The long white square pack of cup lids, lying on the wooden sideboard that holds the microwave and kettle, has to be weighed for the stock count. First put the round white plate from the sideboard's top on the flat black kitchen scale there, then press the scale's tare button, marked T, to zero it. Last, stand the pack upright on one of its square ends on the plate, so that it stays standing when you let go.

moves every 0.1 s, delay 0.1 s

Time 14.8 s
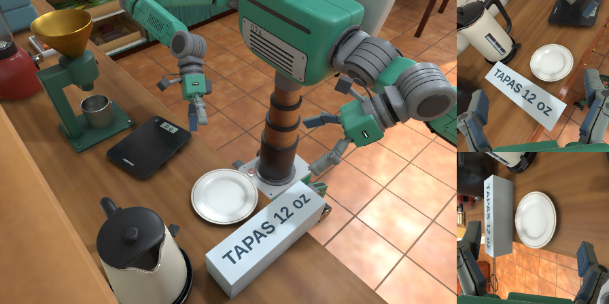C548 R482648403513567427474574562116e427605513 L540617360422563501508508599116e652631366

R516509507508501495500e504513489
R507503504e503507493
R502500502501500499500
hold
hold
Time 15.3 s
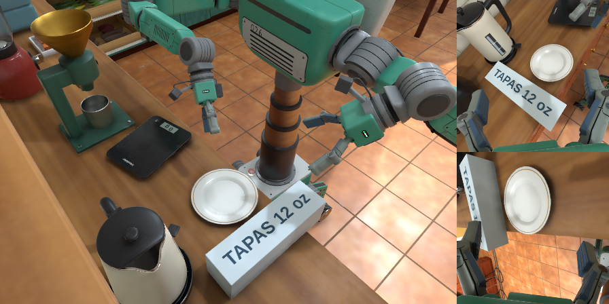C548 R489653405517574435481567572116e428611508 L540617360422563501508508599116e652631366

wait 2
R500498502
R500497503
hold
R501497502
hold
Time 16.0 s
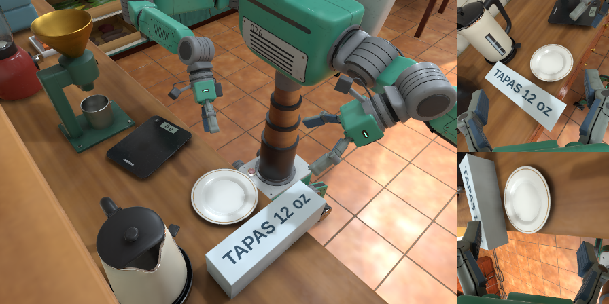C548 R489653406518574436481567572116e428611509 L540617360422563501508508599116e652631366

hold
R501506499499500500460
R501515496497500500460
R502525493495500499460
R503531490494500499500
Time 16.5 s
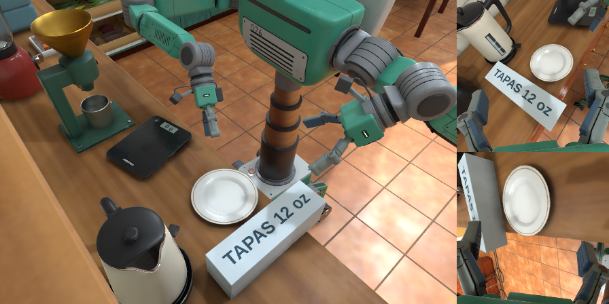C548 R489657404518573434481569570116e428613508 L540617360422563501508508599116e652631366

R504534489494500499460
R504533489494500499460
R503529489494500499460
R504522488496500499469
R504513487498500499500
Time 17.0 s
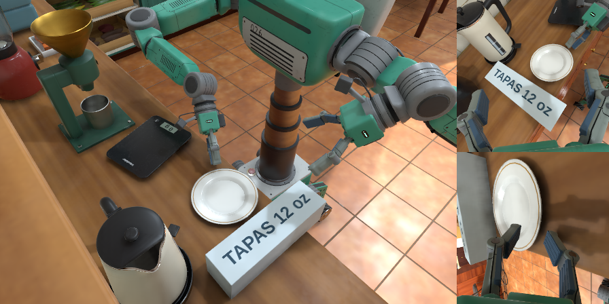C548 R491675397520565427482576563030e430629506 L540617360422563501508508599116e652631366

R504505487499500500470
R503502489
R502500493
R501499497
hold
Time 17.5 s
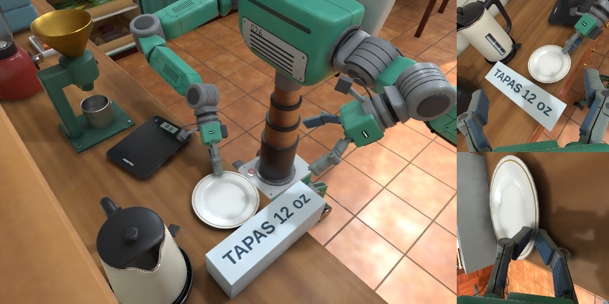C548 R493678391520564426483577562006e434632501 L540617360422563501508508599116e652631366

R500498501
hold
R500498502500500500500
R499495503497500499500
R498491505494500499500
R496485507490500498500
R494479509486500496500
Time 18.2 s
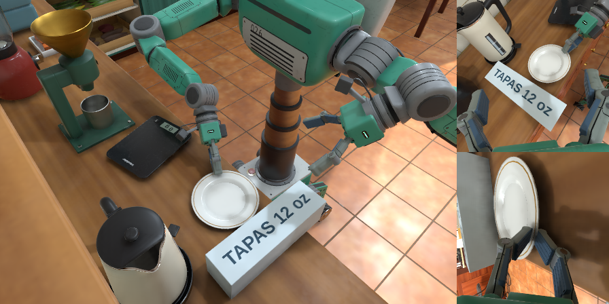C548 R492676392521561423484579559006e433634503 L540617359422563502508508599116e652631366

R492477512483501495500
R489476514481502496500
R486476518481503496500 L500498502
R484477521482505496500
R481480524484508497500
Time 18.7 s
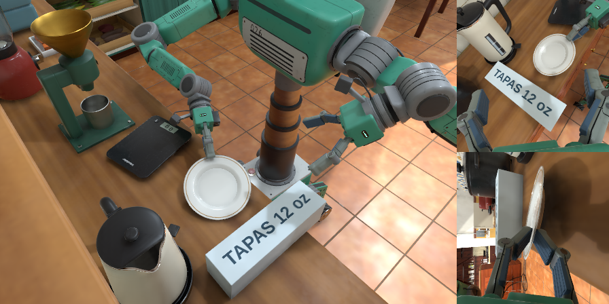C548 R487665398522536409491593534006e429649519 L540617360422563502509508599116e652631366

R479483526487511498500
R476487529492514499500
R475491531496516500500
R475494531498517500500
R475496530498518500500
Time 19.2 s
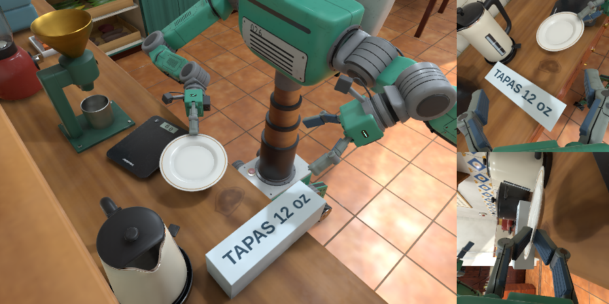C548 R475658412501519402499598519005e432666537 L540617360422563502509508599116e652631366

R475498528499519500500
R476499527499519500500
R476500526499518500500
R477502525499518500500
R478503524499518500500
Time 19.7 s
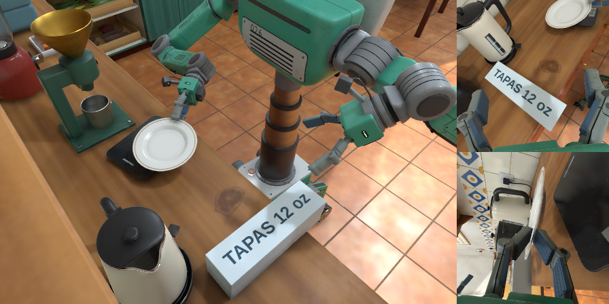C548 R461658426468518407505598517005e437675546 L540617360422563502508508599116e652631366

R480504521499517500500
R486503515499512500500
R491501510500508500500
R496500505
hold
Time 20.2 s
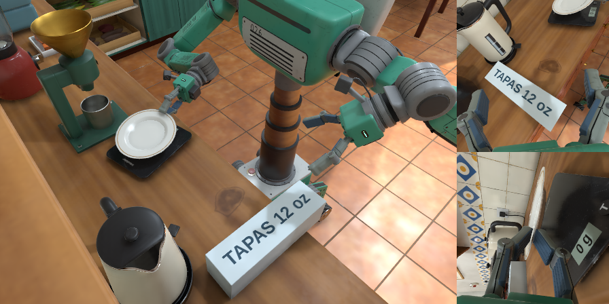C548 R451660436445518418510598515005e441680549 L540617360422563502508508599116e652631366

R501499501499500501500
hold
hold
R499502500
R497507498500500500500
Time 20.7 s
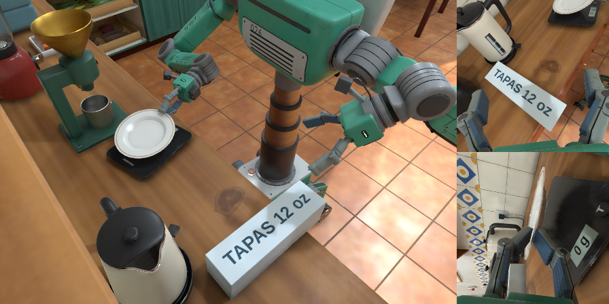C548 R451661436445518419510598515005e442680549 L540617360422563502508508599116e652631366

R496512497501500499500
R496513497503500497500
R498513498506500495500
R500511500509500493500
R500511501512500492500
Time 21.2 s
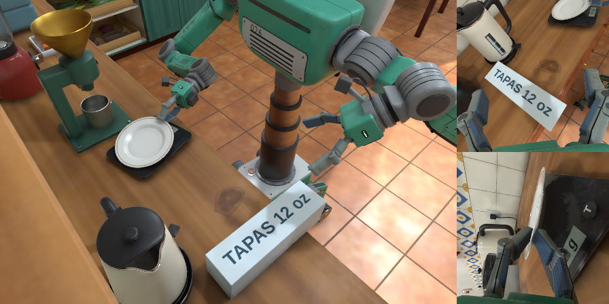C548 R449667434446525420514597520005e442680549 L540617360422563501508508599116e652631366

R500511502513500491500
R500508502512500492500
R501506501510500493510
R501503501507500495500
R500502501
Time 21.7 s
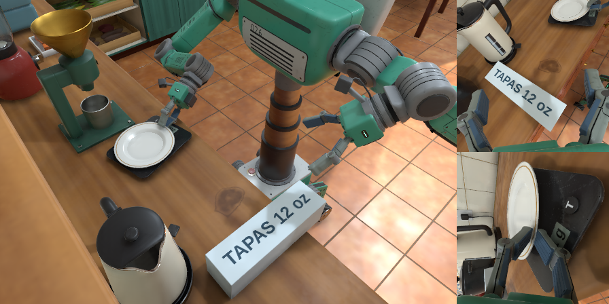C548 R449672434450547427527588539005e440677543 L540617360422563501508508599116e652631366

hold
hold
hold
hold
hold
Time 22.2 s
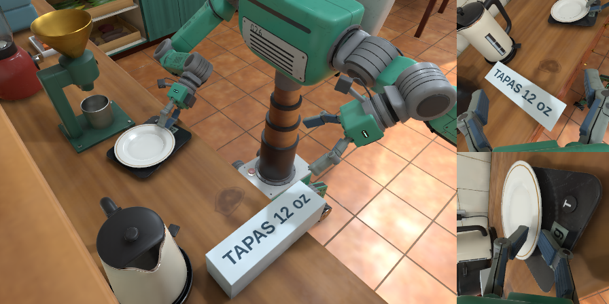C548 R449673434451551429528586542016e439677542 L540617360422563501508508599116e652631366

hold
R503498506501500499500
R506497511502500498494
R507496515504499498500
R504494516506497497484
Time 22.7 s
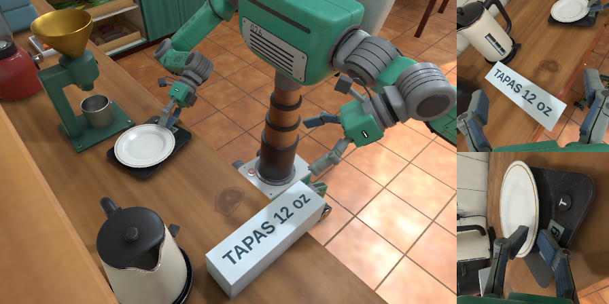C548 R451673436452552429530585543016e439677543 L540617360422563502508508599116e652631366

R496492515509493495500
R489492513512489494500
R485494511514488493500
R484496509514488493500
R483499507514488493500
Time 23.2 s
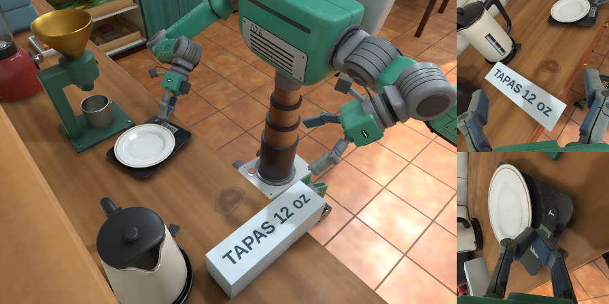C548 R448671442467568435529573562000e432668548 L540617360422563501508508599116e652631366

R484502506512489494500
R490505504508493496500
R495508503504497498500
R499509502501499499500
R500510501
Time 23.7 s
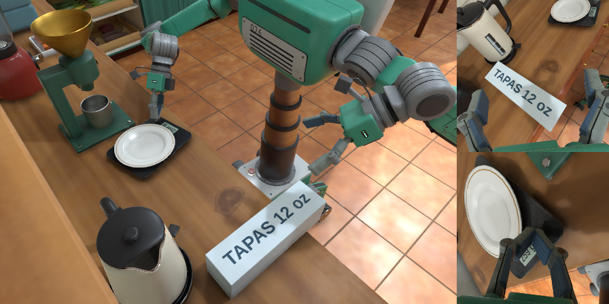C548 R441673444483582445524558578000e428661549 L540617360422563501508508599116e652631366

R501508501
R501504501
hold
hold
R501497502
R502490505
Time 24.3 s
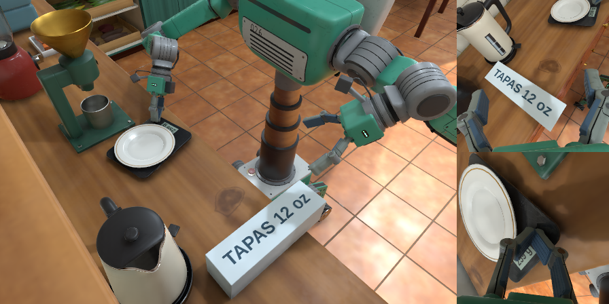C548 R441675444483581444524558578000e429662550 L540617360422563501508508599116e652631366

R504480513
R506474520e491483509
R506476520e489478511
R505482516e492482509
R503490510
